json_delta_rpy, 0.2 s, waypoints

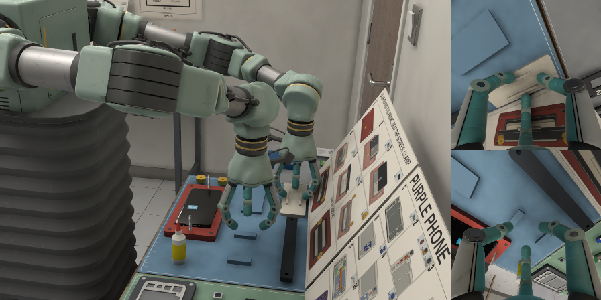R 517 -103 59, 0 -1 -100, 17 -99 1, 49, tips 0 -33 146, 28 16 146, -28 16 146. L 604 113 23, 0 0 -100, 0 100 0, 42, tips 0 29 146, 25 -15 146, -25 -15 146. Base. Camera 610 -965 583, -15 91 -40, 99 17 2

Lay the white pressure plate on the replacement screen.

{"right": {"position": {"x": 36.6, "y": -8.9, "z": -6.4}, "rotation": {"roll": 0.0, "pitch": -0.5, "yaw": 33.5}, "grip": 0.31, "thumb": {"thumb_x": 0.0, "thumb_y": 1.3, "thumb_z": 0.6}, "index": {"index_x": -1.8, "index_y": -0.9, "index_z": 0.6}, "middle": {"middle_x": 0.4, "middle_y": -0.3, "middle_z": -0.1}}, "left": {"position": {"x": 0.3, "y": 0.0, "z": -0.5}, "thumb": {"thumb_x": 0.0, "thumb_y": 0.3, "thumb_z": 0.1}, "index": {"index_x": 0.2, "index_y": -0.2, "index_z": 0.1}, "middle": {"middle_x": -0.4, "middle_y": -0.1, "middle_z": 0.1}}, "base": {"forward": 0.0, "left": -0.1, "turn_left": 0.0}}
